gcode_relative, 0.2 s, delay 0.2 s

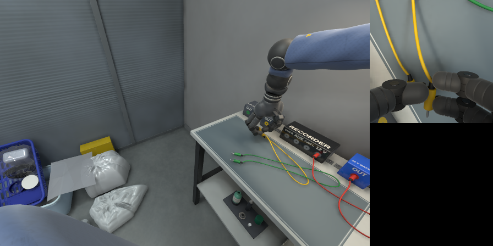R 759 183 50, 9 -1 -100, -72 69 -7, 3, tips 0 -14 159, 15 10 160, -15 12 160. Base. Camera 119 59 522, 58 55 -61, 69 -73 0

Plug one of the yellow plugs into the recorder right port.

G91 G1 X-1.5 Y-20.6 Z2.4 A4.4 B3.9 C-18.5 S0.0
M100 (thumb) 0.0 1.1 0.0
M100 (index) 0.0 -1.1 -0.4
M100 (middle) 0.0 -1.0 0.0
